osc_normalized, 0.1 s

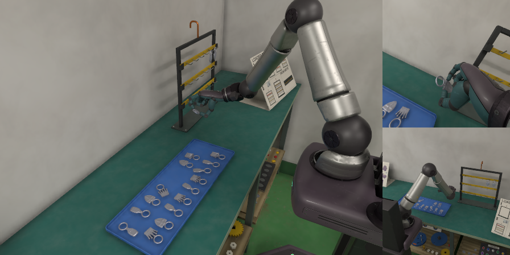R 592 -154 948, 45 33 -83, 87 3 49, 17, tips 17 25 107, 18 68 108, 6 45 63, -10 42 56, -22 42 51. Base. Camera 148 719 1496, 40 -74 -54, -89 -46 -1

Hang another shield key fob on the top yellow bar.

[0.017, -0.155, 0.075, 0.107, -0.027, -0.140, 0.98, 0.000, 0.000, 0.000, 0.000, 0.000, 0.000, 0.000, 0.000, 0.000, 0.000, 0.000, 0.000, 0.000, 0.000, 0.000, 0.000, 0.000, 0.000]
